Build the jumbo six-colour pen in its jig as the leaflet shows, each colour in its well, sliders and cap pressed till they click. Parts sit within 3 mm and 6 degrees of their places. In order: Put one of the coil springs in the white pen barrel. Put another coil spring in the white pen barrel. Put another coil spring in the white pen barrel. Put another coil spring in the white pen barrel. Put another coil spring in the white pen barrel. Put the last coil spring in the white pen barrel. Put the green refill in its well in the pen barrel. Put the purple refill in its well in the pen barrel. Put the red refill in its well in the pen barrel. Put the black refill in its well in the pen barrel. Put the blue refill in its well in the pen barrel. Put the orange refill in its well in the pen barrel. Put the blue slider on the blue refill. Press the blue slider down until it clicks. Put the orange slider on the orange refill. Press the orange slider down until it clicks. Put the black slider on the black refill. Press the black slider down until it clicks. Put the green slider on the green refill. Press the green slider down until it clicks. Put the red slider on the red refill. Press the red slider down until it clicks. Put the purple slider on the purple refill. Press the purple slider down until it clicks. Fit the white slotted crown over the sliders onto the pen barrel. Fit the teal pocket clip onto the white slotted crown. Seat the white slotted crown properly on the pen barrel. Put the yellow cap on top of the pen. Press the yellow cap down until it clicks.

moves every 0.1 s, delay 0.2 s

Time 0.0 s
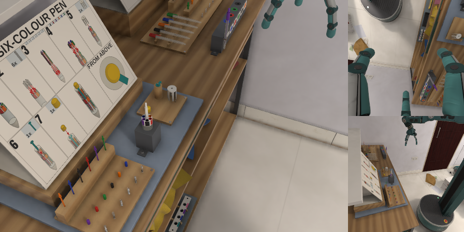C547 R575619436500600500428500569148t500416653i573542653m427542653e581541389

hold
R500497500
R500491500e500491500
R500485500e500486500
R500484499e500485500
R500490499e500490500
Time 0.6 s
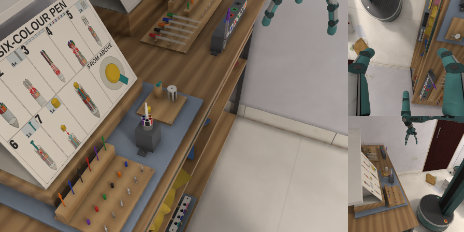C547 R574615436500600500428500569148t500416653i573542653m427542653e581537389

hold
hold
hold
hold
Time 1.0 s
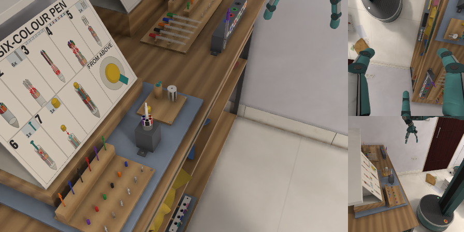C547 R575612436500600500428500569148t500416653i573542653m427542653e581535389

hold
hold
hold
hold
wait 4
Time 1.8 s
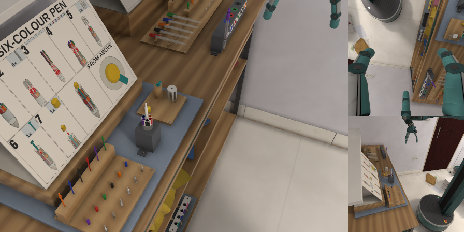C547 R575612436500600500428500569148t500416653i573542653m427542653e581534389

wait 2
R495502502502501500500t500505500i495497500m505497500
R488506503504503501500t500511500i491495500m509495500
R477510505508507502500t500512500i490494500m510494500
R468513506511510502500t500509500i491495500m509495500
R462514506512512503500t500506500i491495500m509495500
R461515504511513504500t500505500i491495500m509495500
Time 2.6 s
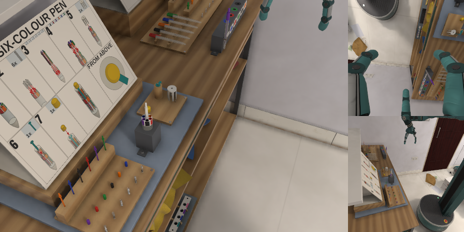C547 R569615438499600506432494573133t500426653i564537653m435537653e579535388

R461514502510514505500t500505500i491495500m509495500
R462514500509514505500t500506500i491495500m509495500e487528486
R463513498509515505500t500507500i490494500m510494500e487531486
R464512495508515505500t500508500i490494500m510494500e487519488
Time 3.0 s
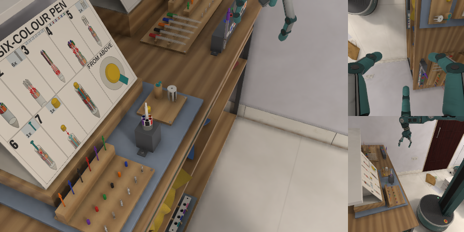C547 R551622440496597525450477583109t500434653i553531653m447531653e571544382

R464511493506516506500t500508500i490494500m510494500e486506489
R465511490505516506500t500508500i490494496m510494496e487506490
R466511488504516506500t500508500i490494491m510494491
R467510487503517507500t500508500i490494487m510494487
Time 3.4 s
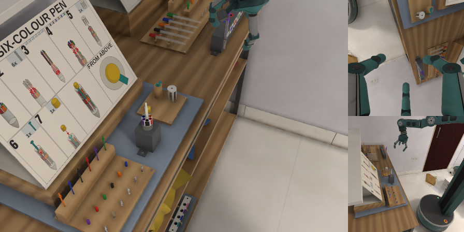C547 R537626438496594535470466589089t500442653i543525653m457525653e566549378

R469510484501517507500t500510497i490494487m510494487
R471510482500517506500t500512493i490494492m510494492
R471510480500517506500t500512489i491495496m509495496
R472510478499516506500t500512487i492495499m508495499
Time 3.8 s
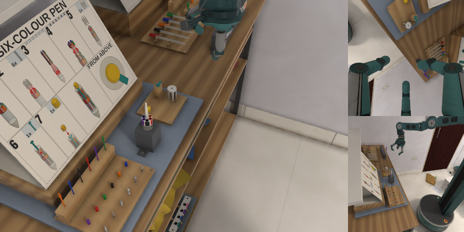C547 R521631430497592540500460592057t500454651i528516639m472516639e560553372

R473510476497516506500t500512490
R473509474496517506500t500509494i495497499m505497499
R475509472495517505500t500507498i496498500m504498500
R476509471494516505500t500505500
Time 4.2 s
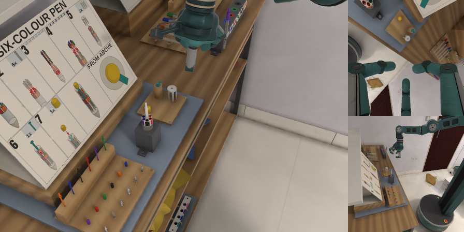C547 R510635420500593537526464590034t500470638i519511637m481511637e556558366

R476508470493516505500t500505500i498499500m502499500
R477508468493515505500t500506500
R479508467492515504500t500505500
R479507466491515504500t500501499i498499499m502499499
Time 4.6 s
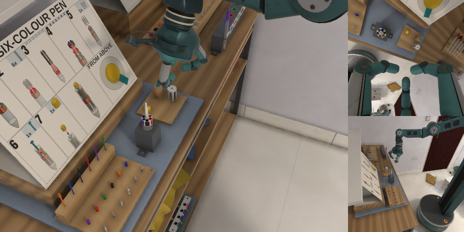C547 R499639407502596528550475583024t500477637i516509637m484509637e553562360

R479506465490515504500t500502498i495497497m505497497
R480506464490514503500t500501500i501500500m499500500
R482505464490513503500i501501501m499501501
R483503467490513503500t500501501
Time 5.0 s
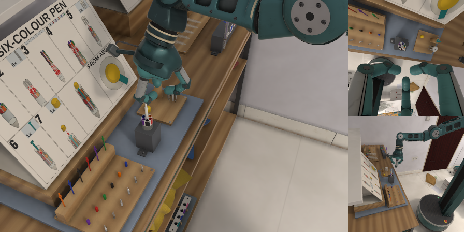C547 R491642391502599514568488572018t500480635i514508635m486508635e550566354

R488502475492509502500
R492501484494506501500
R497501492
hold
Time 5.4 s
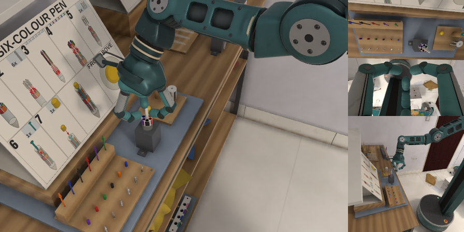C547 R484644378500600502579499561020t500482636i516509637m484509637e550569350

hold
hold
hold
R502500501 B501500501
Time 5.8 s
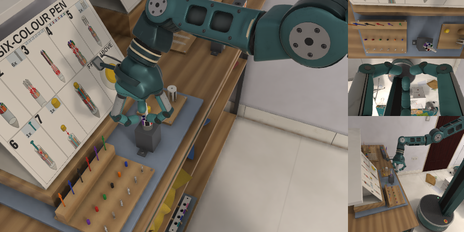C547 R484644377500600500580500560020t500482636i516509637m484509637e550569350

R503500500 B502500502
R503500499 B504500503
R504500498 B505500505
R505500498500501500500 B506500506
R507501498 B507500506
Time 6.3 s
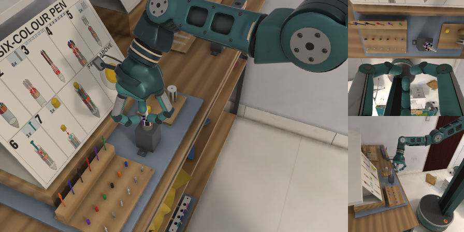C547 R484644376500600500580500560020t500482636i516509637m484509637e550573349

R509500499500501500500 B509500507
R511500499 B510500508
R512501499500501500500 B511500509
R512501500500502500500 B511500510
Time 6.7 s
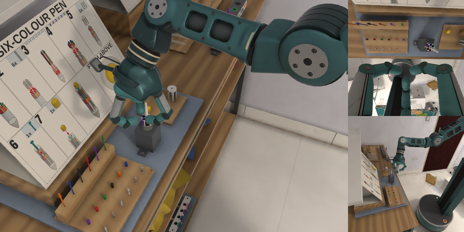C547 R483644375500600500579500561020t500482636i516509637m484509637e551578348

R514500500500502499500 B512500511
R515500499500502499500 B513500511
R516500500500502500500 B514500511
R517500501500502500500 B515500512
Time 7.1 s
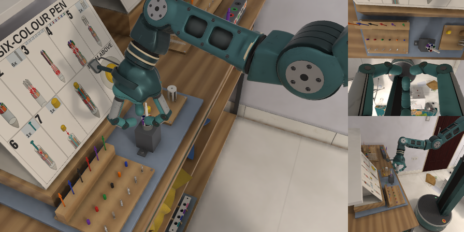C547 R483644375500600500579500561020t500482636i516509637m484509637e551584348

R517500500500502500500 B515500513
R518500500500502500500 B516500514
R519500500500503500500 B516500514
R519500500 B517500514
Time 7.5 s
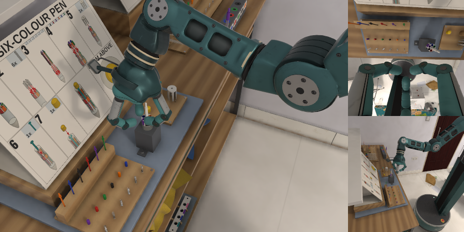C547 R483644374500600500579500562020t500482636i516509637m484509637e551590347

R520501501500503499500 B517500514
R520501502500503499500 B517500515
R520500502500503500500 B517500515
R520500501499503500500 B517500515
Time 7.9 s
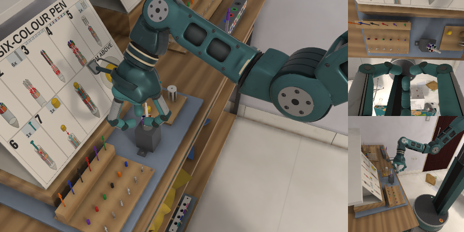C547 R483644374500600500579500562020t500482636i516509637m484509637e550595347

R521500501499503500500 B517500514
R520500502500502500500 B517500514
R520500502500502499500 B517500514
R519500502500503499500 B516500514
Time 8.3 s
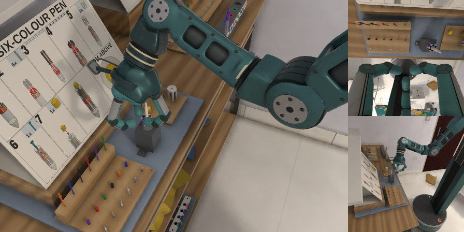C547 R483644374500600500579501562020t500482636i516509637m484509637e550598347

R518500502500503500500 B515500513
R518500502500503500500 B515500513
R518500502 B515500512
R517500502500502500500 B514500512
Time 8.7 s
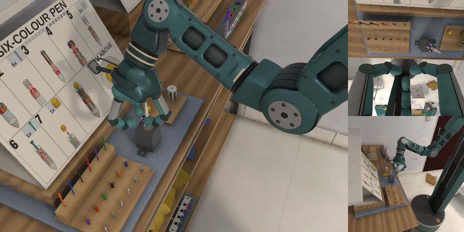C547 R483644374500600500579501562020t500482636i516509637m484509637e548601347

R516501502500503500500 B513500511
R515500503 B512500510
R514500502500502499500 B511500509
R513500502500502499500 B510500508
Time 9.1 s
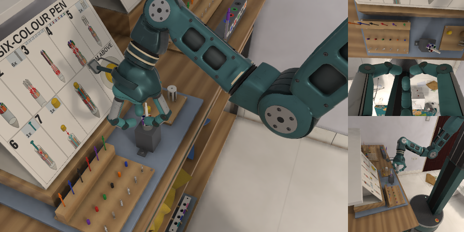C547 R483644375500600500579501562020t500482636i516509637m484509637e548603347

R512500502500502500500 B509500507
R510499502500502500500 B508500506
R508500502 B506500506
R507500502500501500500 B505500505
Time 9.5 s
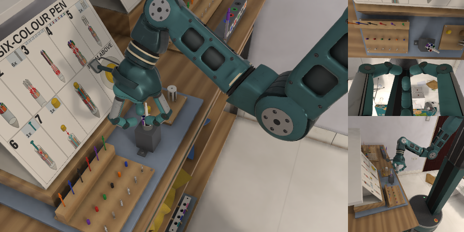C547 R483644375500600500579500561020t500482636i516509637m484509637e547604347

R506500501 B504500503
R505500502500501500500 B503500502
R503500502 B502500501
R502500502501501500500
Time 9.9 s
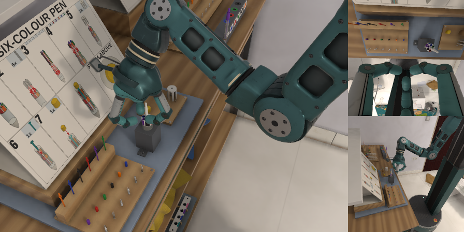C547 R483644376500600499579500561020t500482636i516509637m484509637e546605347

hold
R501499501
hold
hold
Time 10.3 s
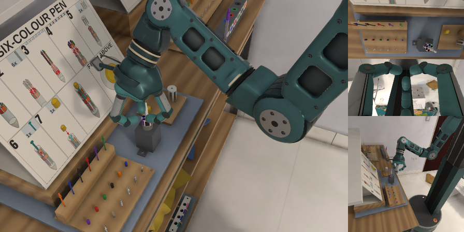C547 R484644376500600500580500560020t500482636i516509637m484509637e547605347

hold
R495500502
R489500505
R480500509
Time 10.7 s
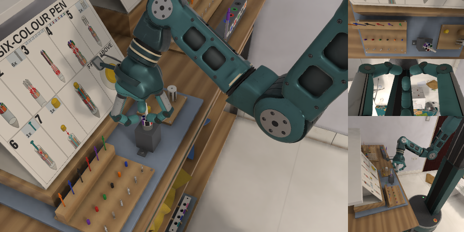C547 R484644377500600500580500560020t500482636i516509637m484509637e547605347

R475501512
R478501511500501500500
R485500507
R493500503
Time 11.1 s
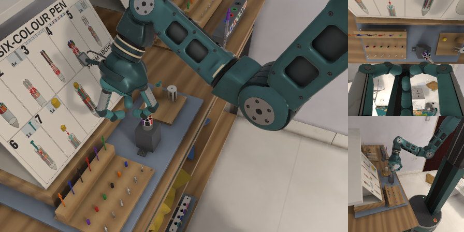C547 R474644381500600500580500560020t500482636i516509637m484509637e539602352

hold
hold
hold
hold
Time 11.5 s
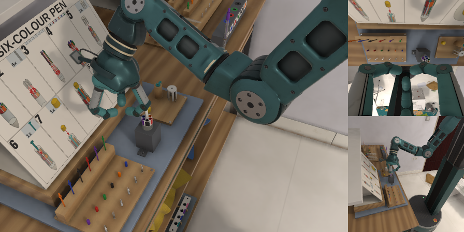C547 R472644382500600500580500560020t500482636i516509637m484509637e537601353

hold
hold
hold
R502506498t500503500i497499500m503499500
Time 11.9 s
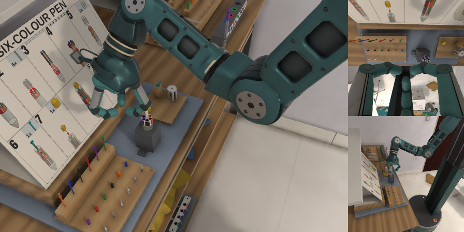C547 R472644382500600500580500560020t500482636i516509637m484509637e537601353

R503514497t500502499i498499499m502499499
R506528494t500504497i494497496m506497496
R509539490t500500499i499499499m501499499
R512548488t500503499i496498498m504498498
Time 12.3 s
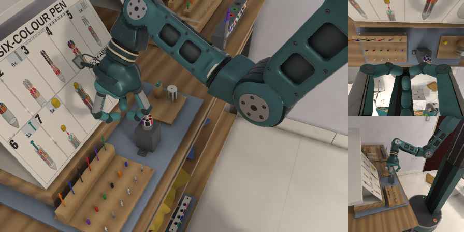C547 R474650381500600500580500560015t500484635i513508636m487508636e539602351

R513551488t500500502i501501502m499501502
R512549488t500500501i499499500m501499500
R510544489t500499502i502501502m498501502
R508532492t500500501
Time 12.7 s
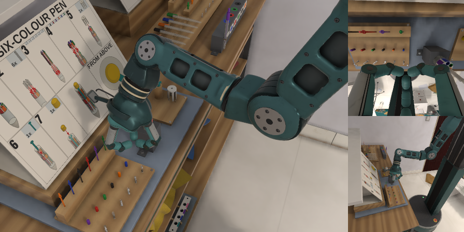C547 R479671375500600500580500560011t500485636i512507635m488507635e545605347

R505519496
R502509498
hold
hold
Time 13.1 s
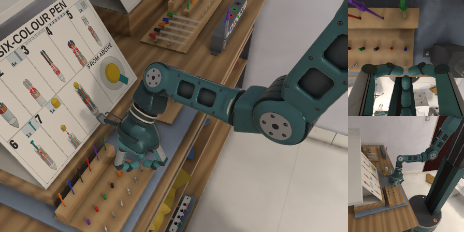C547 R481681373500600500580500560013t500485637i513507636m487507636e546605346

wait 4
R500503500
R500507500
R500509500
R499508500
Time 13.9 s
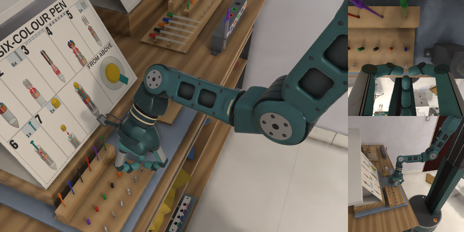C547 R481682373500600500580500560013t500485637i513507636m487507636e546605346

hold
R500501500
hold
Rt500505500i496498500m504498500
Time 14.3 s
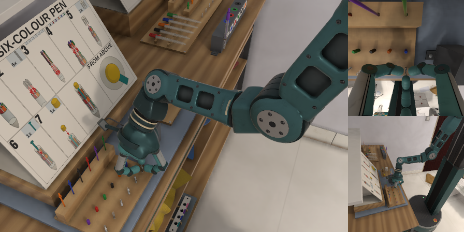C547 R481685373500600500580500560013t500485637i513507636m487507636e545605346

hold
Rt500505500i496498500m504498500
Rt500505500i496497500m504497500
Rt500505500i496497500m504498500
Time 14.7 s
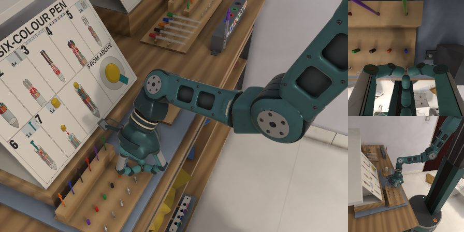C547 R481685373500600500580500560006t500489637i510506636m490506636e545605346

Rt500500499i499499499m501499499
Rt500502497i496497496m505497496
Rt500505494i492495492m508495492
Rt500508494i490494491m510494491
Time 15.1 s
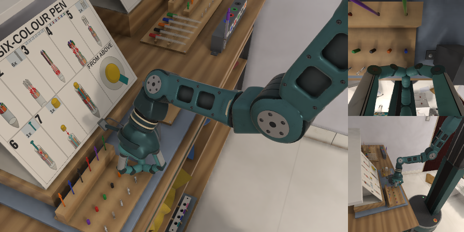C547 R481685373500600500580500560003t500491637i508505637m491505637e545605346

Rt500507495m509495492
Ri491495493
Rt500506496
hold
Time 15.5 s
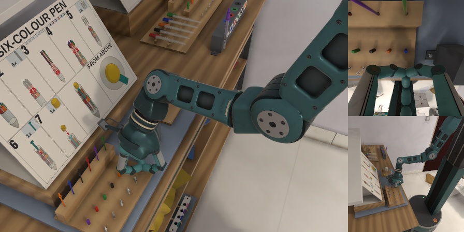C547 R481685373500600500580500560000t500492636i508504636m492505636e545605346

hold
R500497500
R500491500
R499489503
R498491508
R498495509
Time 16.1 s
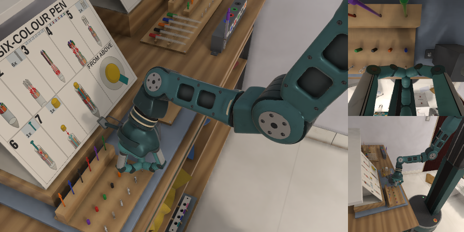C547 R481682373500600500580500560000t500492636i508504636m492505636e546605346

hold
hold
hold
hold
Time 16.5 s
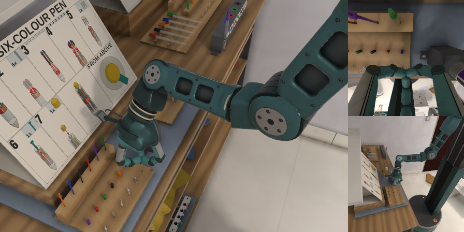C547 R481681376500600500580500560000t500492636i508504635m492505636e545604347

hold
hold
R500500499
hold
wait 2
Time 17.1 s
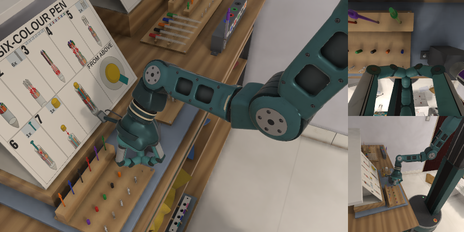C547 R481681375500600500580500560000t500492636i508504635m492505636e545604347

R497496502500504499500
R494491505500508498500
R490486509500512498500
R489484511500516497500
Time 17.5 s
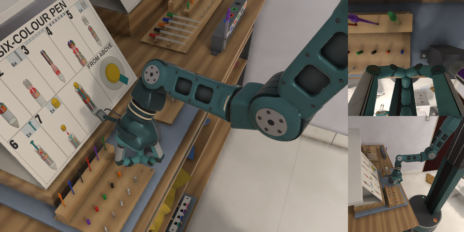C547 R479679376501600500583499555000t500492636i508504635m492505636e544604347

R490483513501517496500
R492484514501517496500
R493486516501517496500
R494487517500517496500
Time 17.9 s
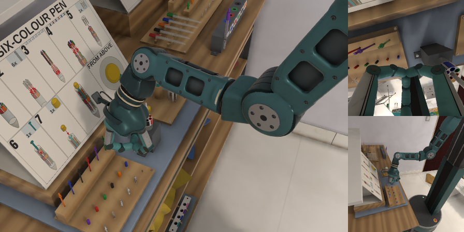C547 R475672382507600500594494533000t500492636i508504635m492505636e541603349

R496488517500517496500
R498489517501517497500
R500490517501517496500
R501490517501517496500
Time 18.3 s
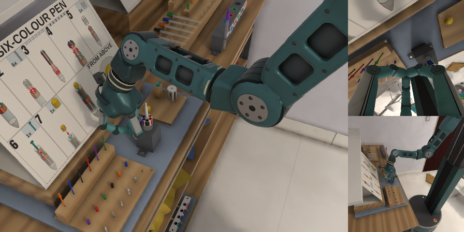C547 R474667389512599498599488508000t500492636i508504635m492505636e537601352

R504492515501517496500
R506492514501517496500
R507492513501517496500
R508492512501517496500
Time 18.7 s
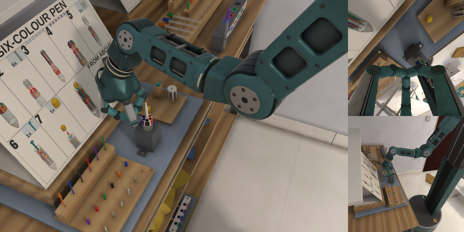C547 R475663396517598495597482482000t500492636i508504635m492505636e534599355

R508494509501514497500
R506495507500510498500m510494492
R503497503500506498500
hold
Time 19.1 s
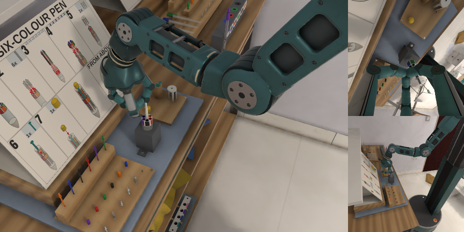C547 R478661399520598492591479464000t500492636i508504635m492505636e534599356

R500500500
hold
R500500500
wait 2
R502501500
R504503500500499501500
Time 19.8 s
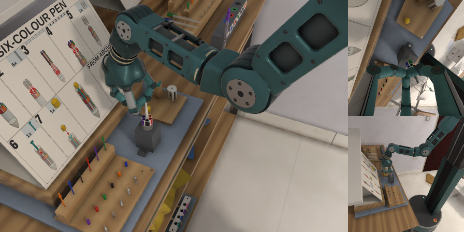C547 R478660400521597492589478461000t500492636i508504636m492505636e534599356

R505504500
R505504499
R504503498499500500500
R502503498
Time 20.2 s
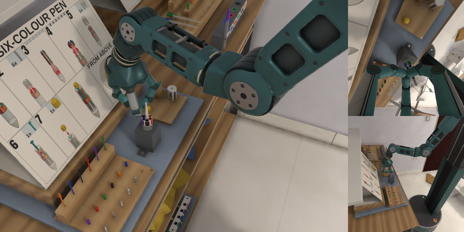C547 R480661400520598492590478461000t500492636i508504635m492505636e535599356

R501503498
R501503497
R501503498
R500503500
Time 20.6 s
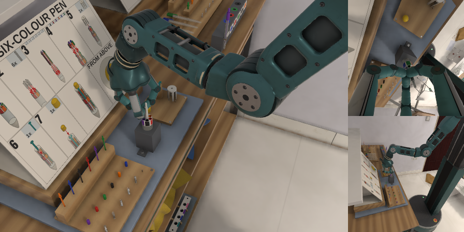C547 R481663399520598491590478462000t500492636i508504636m492505636e536600355

hold
hold
R500500500
hold
Rt500504498i493497495m508495494
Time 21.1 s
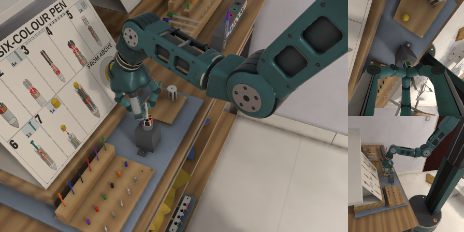C547 R481664399520598491590478462000t500492636i508504636m492505636e536600355

Rt500501499i498499498m503498498
Rt500499500i501500500m499500500
Rt500498500m499501500
Rt500498500i501501500m498501500
Rt500498500i502501500m498501500
